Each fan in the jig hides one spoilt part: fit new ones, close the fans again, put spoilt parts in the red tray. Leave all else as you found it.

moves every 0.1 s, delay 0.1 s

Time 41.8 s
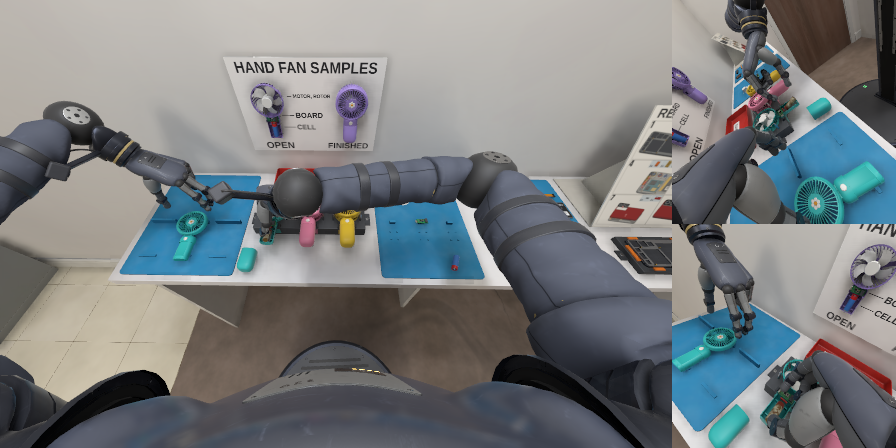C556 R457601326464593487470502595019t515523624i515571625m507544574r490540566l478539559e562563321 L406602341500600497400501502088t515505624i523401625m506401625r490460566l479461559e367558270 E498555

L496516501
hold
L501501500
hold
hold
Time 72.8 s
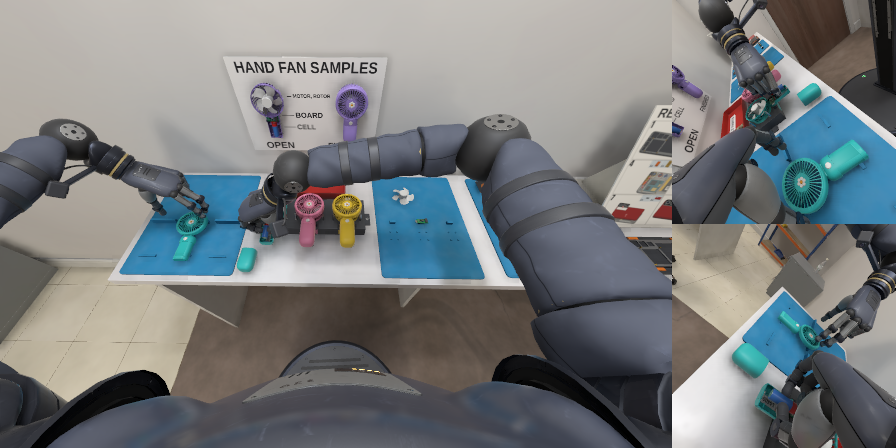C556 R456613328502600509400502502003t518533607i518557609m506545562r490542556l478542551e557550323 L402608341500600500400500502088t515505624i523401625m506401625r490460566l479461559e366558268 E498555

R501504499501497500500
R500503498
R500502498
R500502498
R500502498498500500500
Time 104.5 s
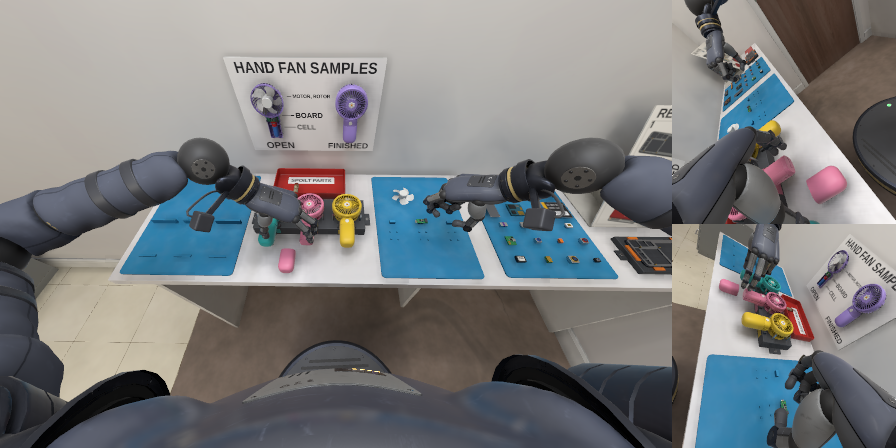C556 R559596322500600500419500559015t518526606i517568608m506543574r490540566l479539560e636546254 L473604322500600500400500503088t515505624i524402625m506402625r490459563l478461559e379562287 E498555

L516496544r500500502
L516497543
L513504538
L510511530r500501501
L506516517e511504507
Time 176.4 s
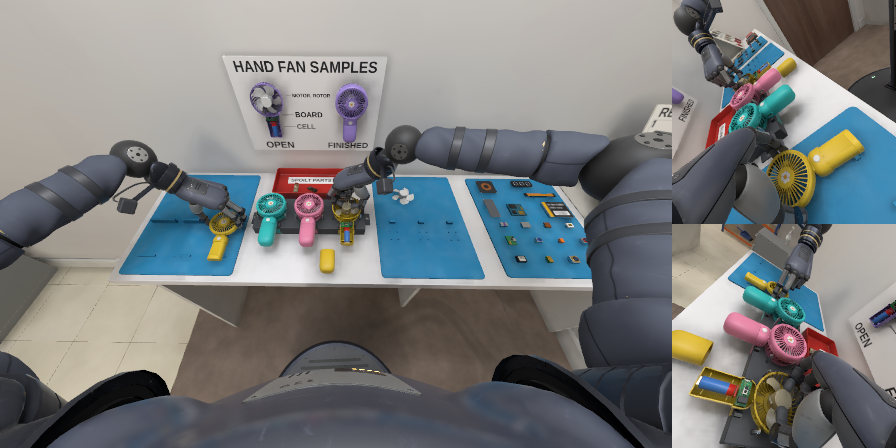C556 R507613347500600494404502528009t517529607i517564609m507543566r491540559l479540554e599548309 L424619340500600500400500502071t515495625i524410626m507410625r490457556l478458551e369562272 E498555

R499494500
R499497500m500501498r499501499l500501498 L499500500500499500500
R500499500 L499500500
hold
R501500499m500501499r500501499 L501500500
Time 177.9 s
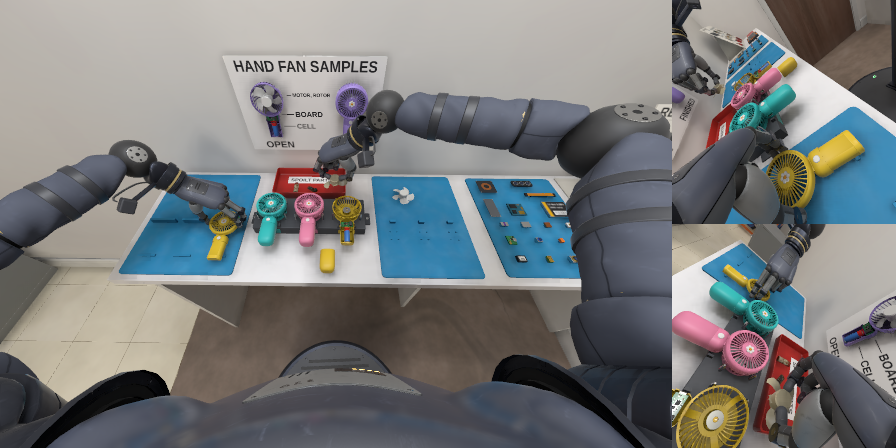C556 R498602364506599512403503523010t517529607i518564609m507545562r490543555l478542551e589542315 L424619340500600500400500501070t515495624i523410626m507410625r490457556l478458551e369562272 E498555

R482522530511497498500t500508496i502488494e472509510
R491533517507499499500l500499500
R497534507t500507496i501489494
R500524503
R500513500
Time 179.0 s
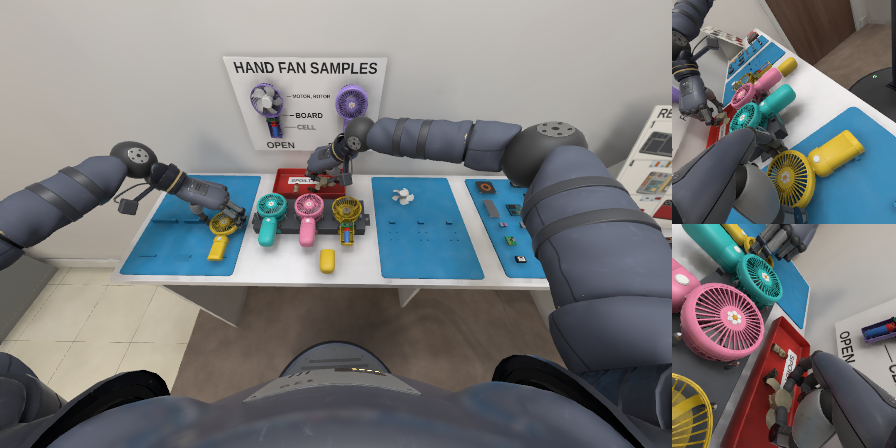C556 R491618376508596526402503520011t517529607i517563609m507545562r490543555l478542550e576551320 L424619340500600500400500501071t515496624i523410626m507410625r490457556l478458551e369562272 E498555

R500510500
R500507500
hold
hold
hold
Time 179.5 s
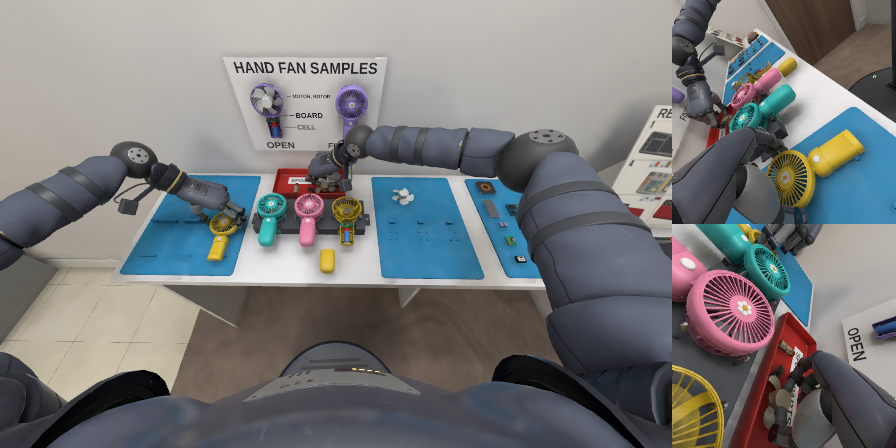C556 R491622376508596526402503520011t517528607i518563609m507545562r490543555l478542550e575553320 L424619340500600500400500501071t515496624i523410626m507410626r490457556l478458551e369562272 E498555

Rt500504498i501495498
Rt500501500i500499500
Rt500498500i500501500
Rt500497500i500503500
Rt500495500i500504500
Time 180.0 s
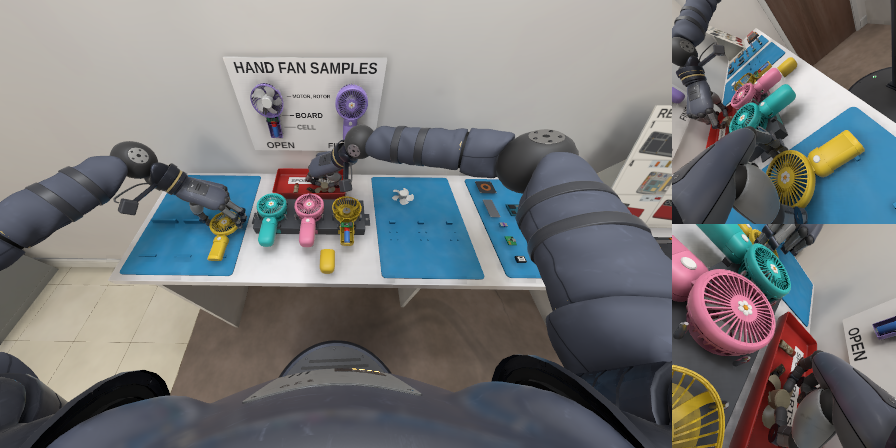C556 R491622376508596526402503520011t517528607i517564609m507545562r490543555l478542550e575553320 L424619340500600500400500501071t515496624i523410626m507410625r490457556l478458551e369562272 E498555

Rt499495500i499507500m500499503r500499502l500499501
Rt499498499i499505499m500499506r500498506l501498505
Rr500499504l501499504
Rm500500506r500497504l501498504
Rm500500506r500499505l501499504
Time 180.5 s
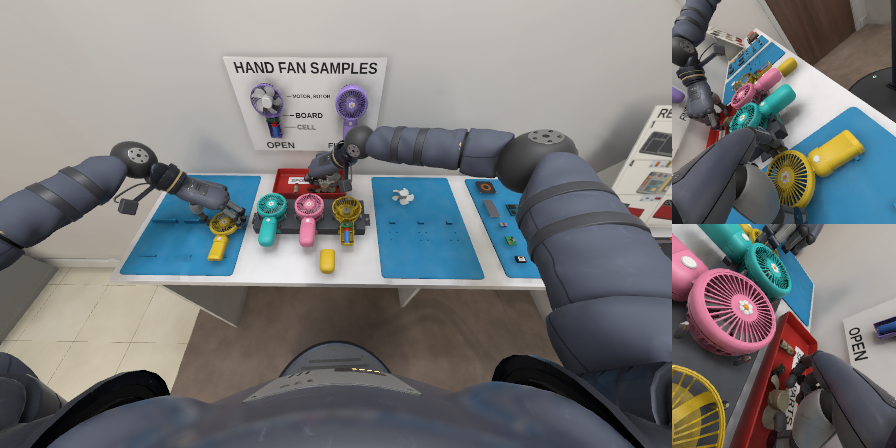C556 R491622376508596526402503520019t516523607i517571608m507544567r490541560l478540554e575553320 L424619340500600500400500501071t515496624i523410626m507410625r490457556l478458551e369562272 E498555

hold
R500499500m500500503l500501503
R500498500r500500502l500500502
R500497500
R500492500
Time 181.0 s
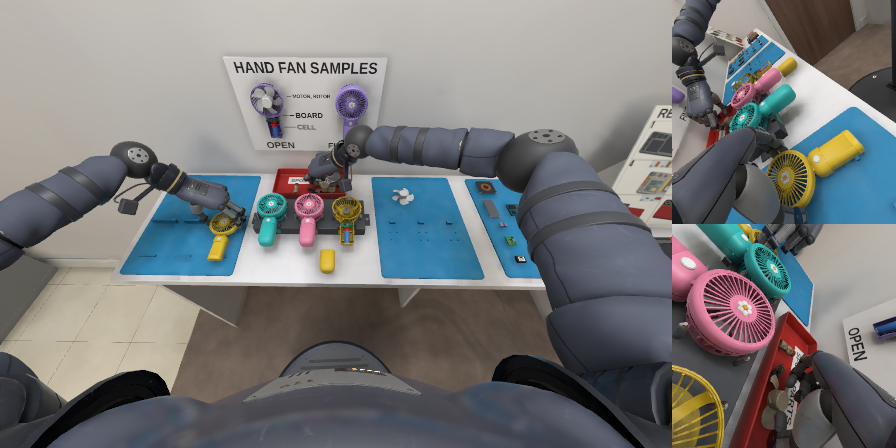C556 R491622376508596526402503520019t516523606i517571608m507544574r490540565l479539559e575553320 L424619340500600500400500501071t515496624i523410626m507410625r490457556l478458551e369562272 E498555

R500484500e502487500
R501472499
R502461499
R512461495498502501500
R529471489495505502500
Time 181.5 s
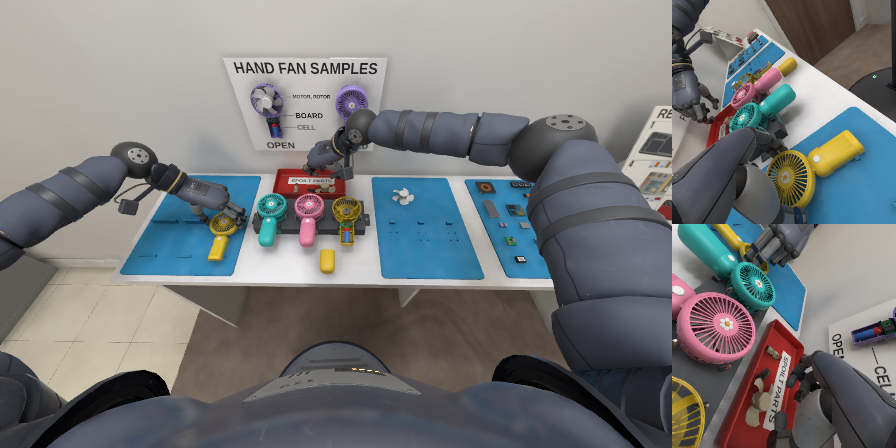C556 R492611376508596526402503520019t516523606i517571608m507544574r490540566l479539560e577547319 L424619340500600500400500501071t515496624i523410626m507410625r490457556l478458551e369562272 E498555

R543483484493507503500e541488484
R549491483492508503500
R550495485492509503500
R551497488492509503500
R553498492492509503500
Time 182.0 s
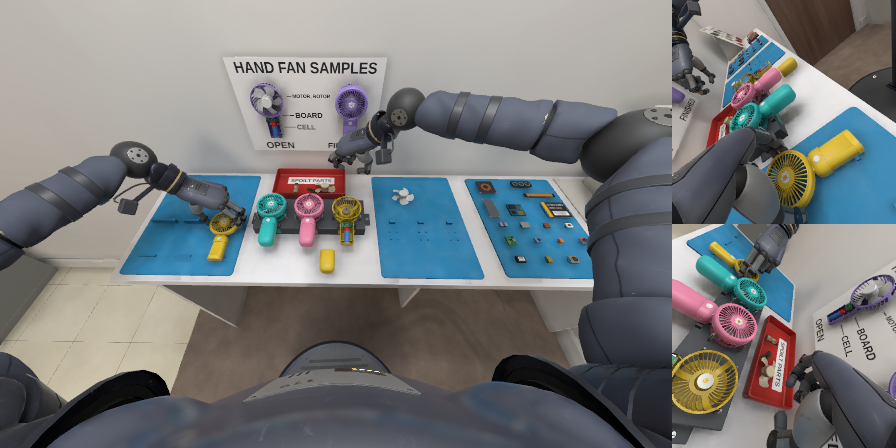C556 R513601368506599514405501532019t516523606i517571608m507544574r490540566l479539560e597542311 L424619340500600500400500501071t515496624i523410626m507410626r490457556l478458551e369562272 E498555

R554499497492509503500e532502475
R554501501492509503500e527503477
R553501505492509503500e523505478
R545510506493507503500e516508484
R531522504495505502500e508510492
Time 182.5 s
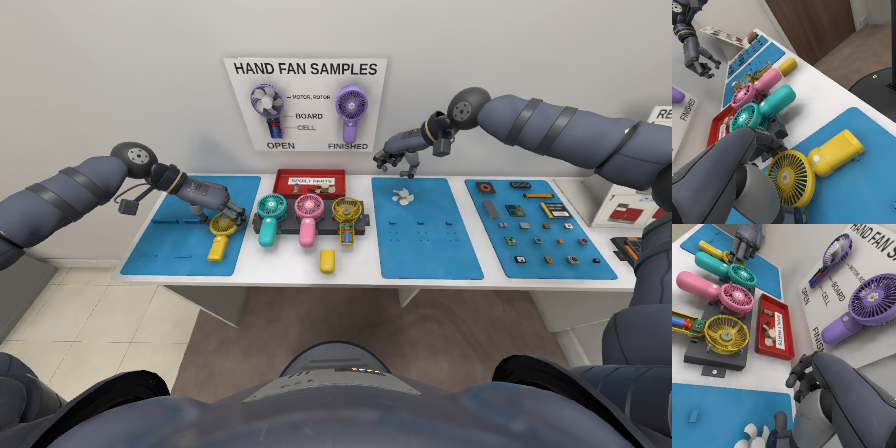C556 R541601366501600499412501548019t516523606i517571608m507544574r490540566l479539560e614544297 L424619340500600500400500501071t515496624i523410626m507410625r490457556l478458551e369562272 E498555

R517528503497503501500
R507526501
R501517500
R499507500
hold
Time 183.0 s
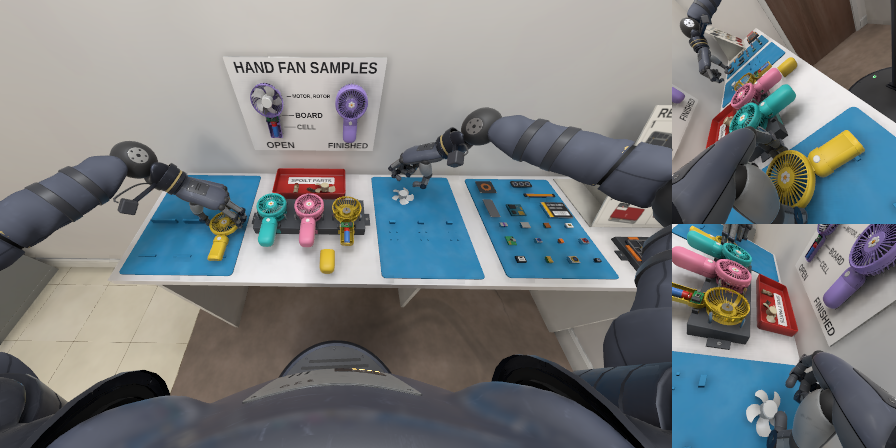C556 R550612367498600494414501552019t516523606i517571608m507544574r490540566l479539560e616549295 L424619340500600500400500501071t515496624i523410626m507410626r490457556l478458551e369562272 E498555

hold
R500507501
R501516502
R502521502500500499500
R501520501
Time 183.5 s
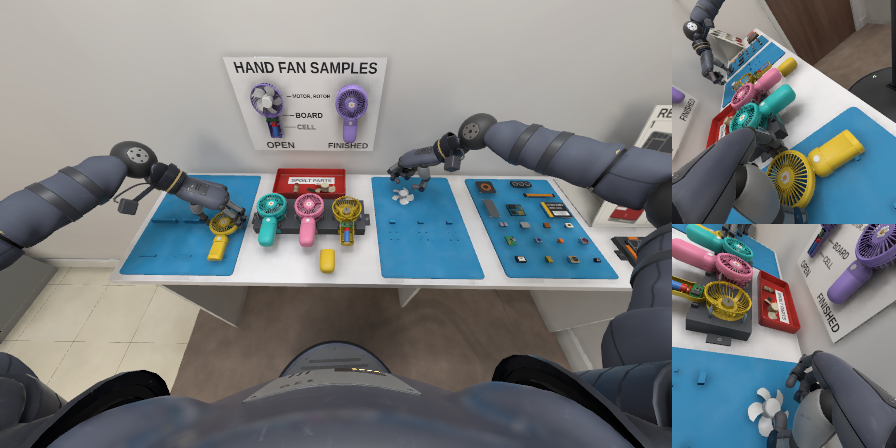C556 R550616367498600494415502552019t516523606i517571608m507544574r490540566l479539560e616551296 L424619340500600500400500501071t515496624i523410626m507410626r490457556l478458551e369562272 E498555

R500517500
R500513500
R500507500
hold
hold
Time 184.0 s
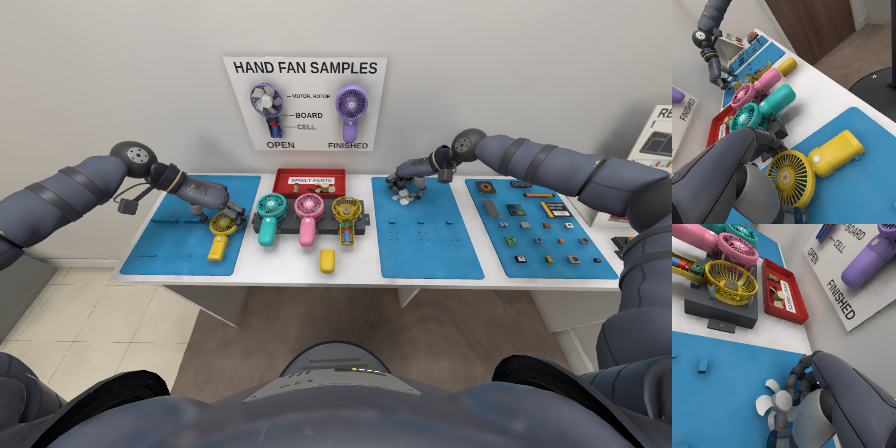C556 R551624368499600494415502552019t516523606i517571608m507544574r490540566l479539560e615554296 L424619340500600500400500501071t515496624i523410626m507410626r490457556l478458551e369562272 E498555

hold
Rt501505500i501495500
hold
Ri501495500
Ri500495500
Rt500501500i500495500
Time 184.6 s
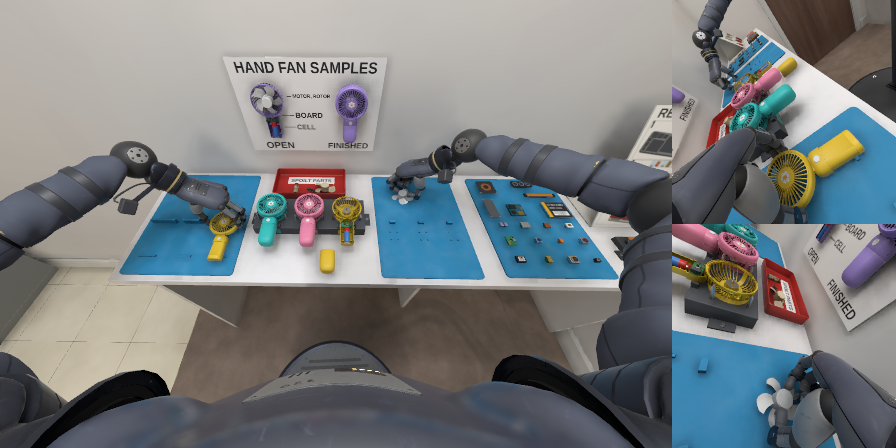C556 R551624368499600494415502552013t517528606i518566608m507544574r490540566l479539560e615554296 L424619340500600500400500501071t515496624i523410626m507410626r490457556l478458551e369562272 E498555

Rt500498499i500498499
Rt500503498i501496497m500500498r500500498l500501498
Rt500507497i501494496m500500497r500500497l501500497
Rt500508497i501493497m500500497l501501497
R500499500t501509497i502491496m500500497r500500497l501501497
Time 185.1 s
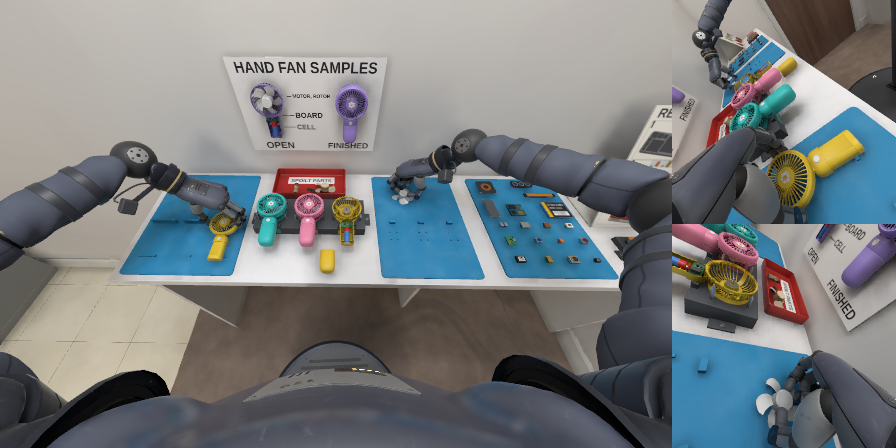C556 R551624368499600494415502552011t517528606i518564607m507544572r490540564l479539558e615554296 L424619340500600500400500501071t515496624i523410626m507410626r490457556l478458551e369562272 E498555

R500498500i502490496m500500497r500500497
R500497500m500500497l500500498
R500494500m500500497r500500497l500500498
R500489500
R500485500m500500497r500501497l500501498
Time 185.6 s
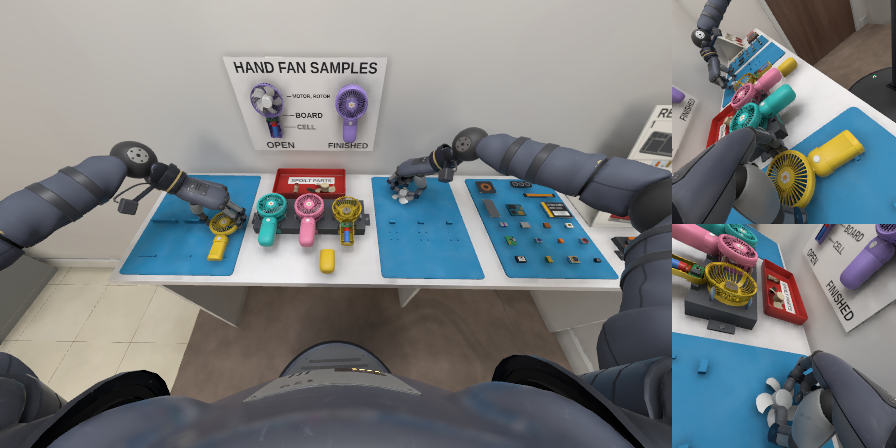C556 R551623368499600494415502552010t518529606i518564608m507544567r490540560l479540554e615554296 L424619340500600500400500501071t515496624i523410626m507410626r490457556l478458551e369562272 E498555

R500485500e501490500
R500488500m500500497l500501498
Rm500501498r499501499
hold
hold
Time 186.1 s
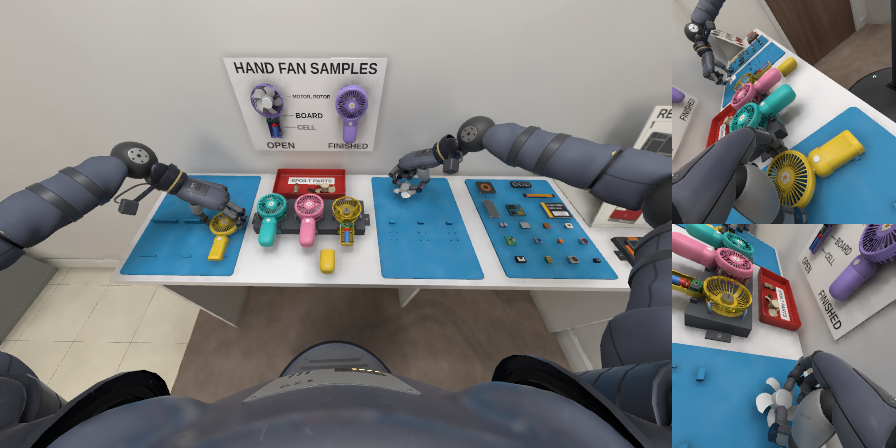C556 R551617368499600494415502552011t518529606i518564608m507545563r490542557l478541551e615551296 L424619340500600500400500501071t515496624i523410626m507410626r490457556l478458551e369562272 E498555

Rr500501499
R500498500
R500490500
R498480500
R492469496500499500500
R482464491500497500500
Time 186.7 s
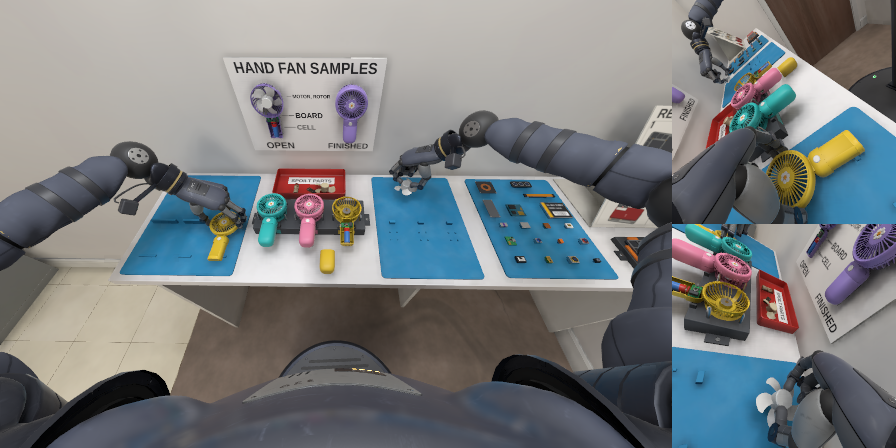C556 R550611367499600494414502552011t518529606i518564608m507545563r490542556l478541551e616548295 L424619340500600500400500501071t515496624i523410626m507410626r490457556l478458551e369562272 E498555

R469475485500494500500
R457490480500492500500e490492510
R452498477500492501500e487495513
R451499476500492501500e485496514
R451500476500491501500e482498516
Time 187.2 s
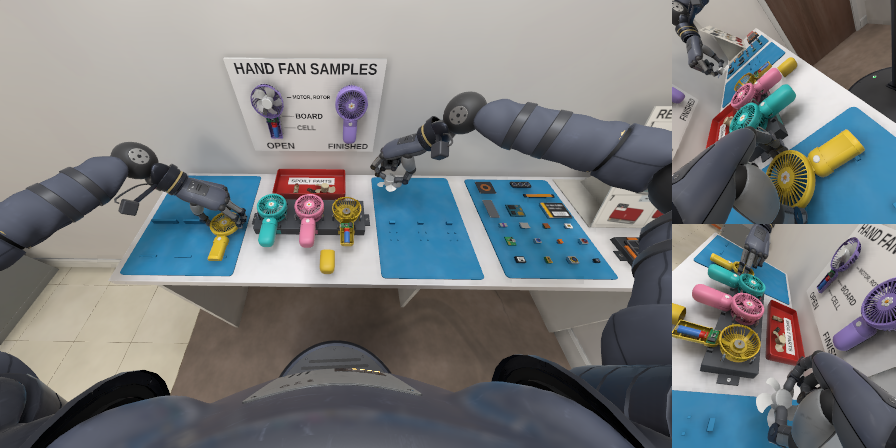C556 R533602359499600495409502543011t518529606i518564608m507545563r490542556l478541551e612545299 L424620340500600500400500501071t515496624i523410626m507410626r490457556l478458551e369562272 E498555

R452501477500491501500e478498518
R456507479500492500500e478500517
R464513482500493500500e481504514
R479519489e487507509 Lt504463495
R493522496
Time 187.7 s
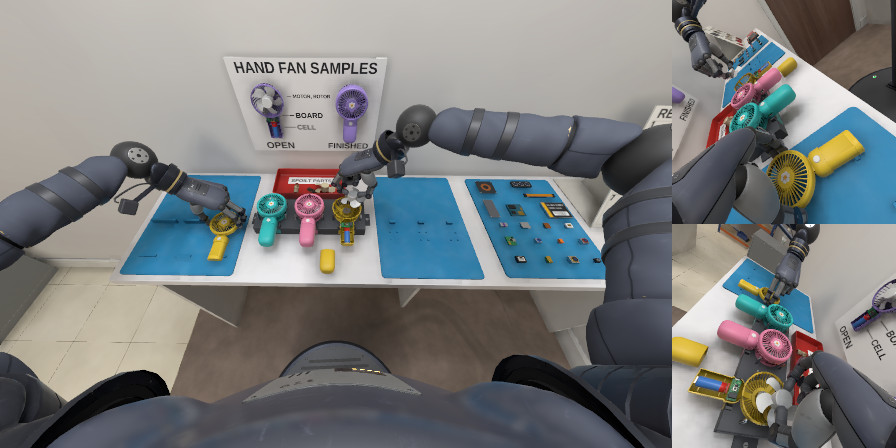C556 R509605348500600495404501528011t518529606i518564608m507545563r490542556l478541551e601544308 L424619340500600500400500501071t515496624i523410626m507410626r490457556l478458551e369562272 E498555

R500518500
R500511501
R500508500
R500507500
R500505500
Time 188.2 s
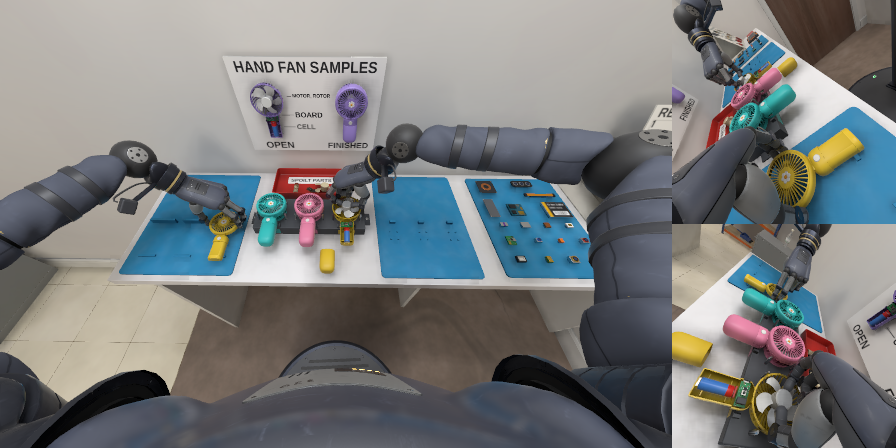C556 R507613347499600495404501527011t518529606i518564608m507545563r490542556l478541551e600547309 L424619340500600500400500501071t517496625i523410626m507410626r490457556l478458551e369562272 E498555

L500500499t501463494i498517499
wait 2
Rt499506498i501492497r500501500
R500501500t500502499i500497499r500501500
R500500500t500499500i500501500r500499500
R500499500t500498500i500502500r500499500
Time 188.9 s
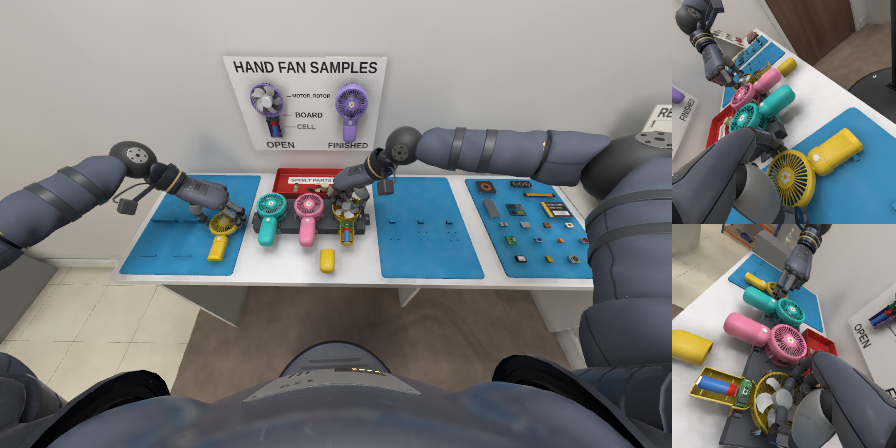C556 R507613347499600495404501527011t518529606i518564608m507545563r490543556l478541551e599548309 L424619340500600500400500501070t516495624i523410626m506410626r490457556l478458551e369562272 E498555

R500496500t500496501i500503500 L500500501
R500492500t500497500 Lt500463495
R501491500t500499500i500502500m500500501r500500501l500500501
R501492500500500499500m500499505r500500503l500500503
Rt499501500m500500506r500499503l500499503
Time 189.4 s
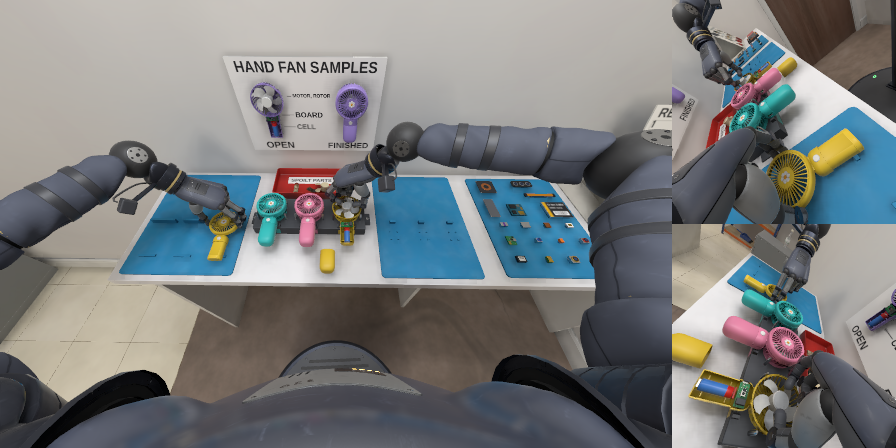C556 R507611347499600495404501528016t518525606i518568608m507545563r490542556l478541551e600547309 L424619340500600500400500501071t515496624i523410626m506410626r490457556l478458551e369562272 E498555

Rt499500500m500500506r500499507l501498505
R501500500m500500506l501499504
Rl500500503
Ri499500499m500499504r500500502l500500502
Rr500500502
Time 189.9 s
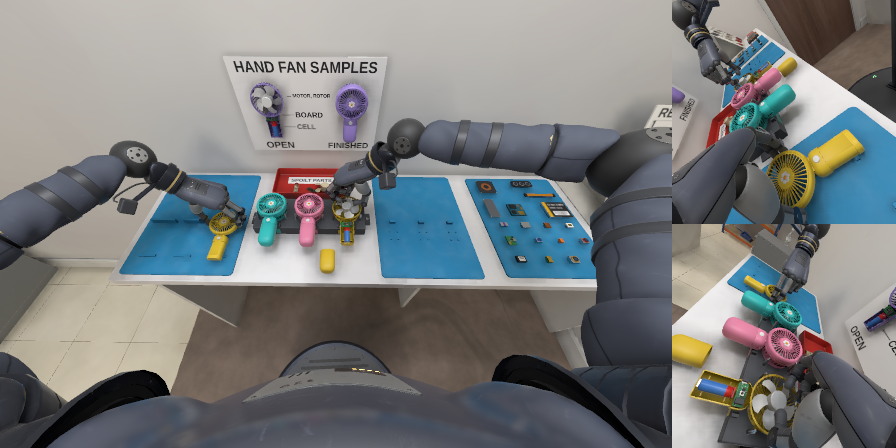C556 R507610347500600495404502528015t517526606i518568608m507544573r490541564l478540558e600546309 L424619340500600500400500501071t515496624i523410625m506410626r490457556l478458551e369562272 E498555

Rt500505500i500495500l501499502
hold
hold
Ri500495500
Rt500501500i501495500
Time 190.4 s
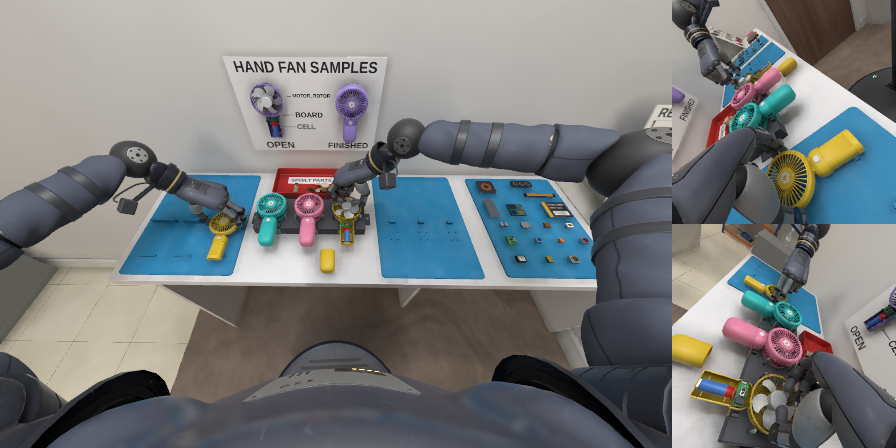C556 R507610347500600495404502528008t517530606i518564608m507543574r490541566l479539560e600546309 L424619340500600500400500501071t515496624i523410625m506410626r490457556l478458551e369562272 E498555

Rt500502500i501495500
Rt500503500i500495500
Rt500504500i500497500
hold
Rt500503500
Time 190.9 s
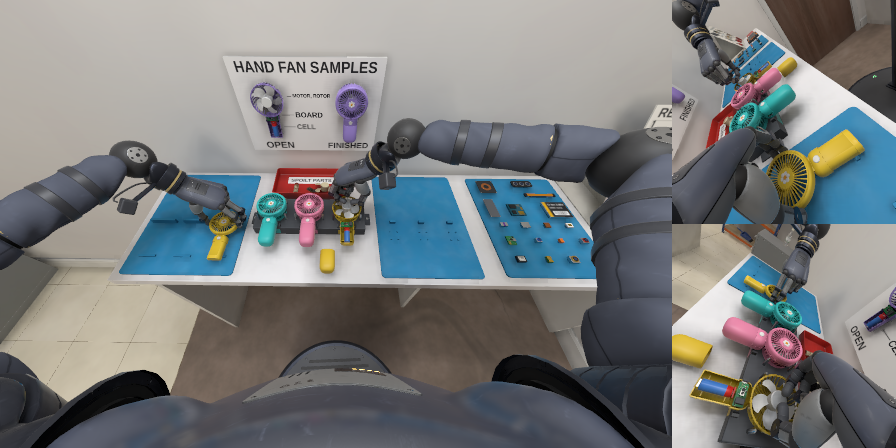C556 R507610347500600495404502528001t517534607i518557608m507543574r490541566l479539560e600546309 L424619340500600500400500501071t515496624i523410625m506410626r490457556l478458551e369562272 E498555

Rt500503500
Rt500499499i500498499
Rt501502498i501496498m500500498r500500499l500500499
Rt500500499i500498499m499500500r500499500l500501500
R500502500t501504498i501497498m500500498r500500498l500501499
R500507500t500501501i500502501m500500501r500500501l500500501
